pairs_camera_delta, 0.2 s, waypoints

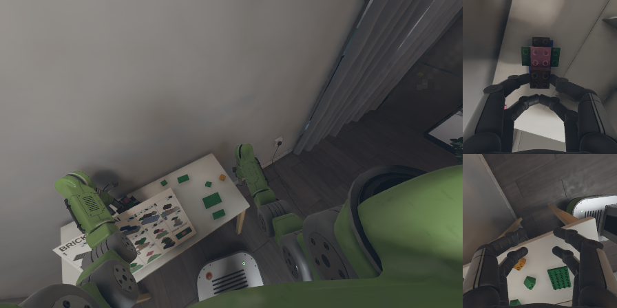R 56 145 938, -1 60 80, 19 79 -58, 44, tips 18 -30 147, 18 30 146, -18 30 147, -18 -30 147. L -548 254 782, 0 59 81, 82 46 -33, 25, tips 18 20 146, 18 -21 146, -18 -6 141, -18 4 141. Base. Camera 913, 0 -59 -81

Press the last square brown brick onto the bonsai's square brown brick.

R: position x=+0 y=+0 z=+0 rotation rx=+0.0 ry=-0.1 rz=+0.1 grip=-1 thumb thumb_x=+0 thumb_y=-1 thumb_z=+0 index index_x=+0 index_y=+0 index_z=+0 middle middle_x=+0 middle_y=+0 middle_z=+0 ring ring_x=+0 ring_y=+0 ring_z=+0 | L: position x=+3 y=+7 z=+6 rotation rx=-0.2 ry=+0.1 rz=-0.1 grip=-15 thumb thumb_x=+0 thumb_y=-30 thumb_z=-15 index index_x=+0 index_y=+42 index_z=-24 middle middle_x=+0 middle_y=+25 middle_z=-15 ring ring_x=+0 ring_y=-23 ring_z=-15 | base forward=+0 left=+0 turn_left=+0.0
